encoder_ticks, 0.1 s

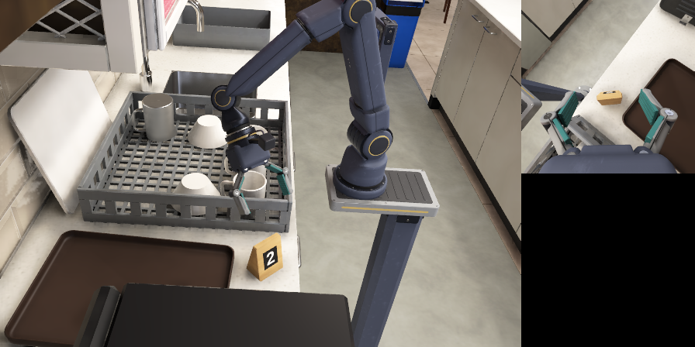R joints -21 14 -4 118 39 72 48, 342 213 185, -42 49 -76, 78 62 -3, 96. Camera 372 943 806, -1 -80 -60, -100 -2 5
1815,2202,2006,3394,2495,2866,2600,96

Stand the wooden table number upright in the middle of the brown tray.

1850,2278,2009,3404,2534,2867,2480,96
